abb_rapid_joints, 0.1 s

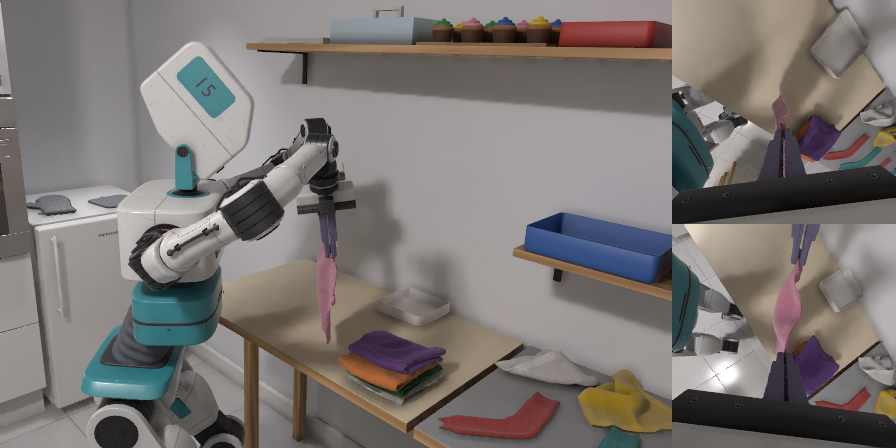R joints 129 38 -95 105 -57 85 -23, 407 -90 1089, 13 24 -96, 99 0 14, 3. L joints 105 38 -65 106 109 -103 -16, 408 106 1089, 13 -24 -96, 99 0 14, 4. Torso joints 288. Base. Camera 311 -1323 1514, 8 96 -28, 100 -8 4
T_ROB_R: MoveAbsJ [128.9,38.4,-95.1,104.9,-57.4,84.6,-22.8], vmax, fine, tool0;
T_ROB_R: g_MoveTo 2.7;
T_ROB_L: MoveAbsJ [105.3,37.8,-65.2,105.6,108.9,-103.0,-16.2], vmax, fine, tool0;
T_ROB_L: g_MoveTo 4.4;
Set_torso [288.4];
Set_base [0.0,0.0,0.0];

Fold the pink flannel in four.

T_ROB_R: MoveAbsJ [128.9,38.6,-95.1,105.0,-57.4,84.6,-22.8], vmax, fine, tool0;
T_ROB_R: g_MoveTo 0.0;
T_ROB_L: MoveAbsJ [105.2,37.8,-65.3,105.6,108.9,-102.9,-16.2], vmax, fine, tool0;
T_ROB_L: g_MoveTo 0.0;
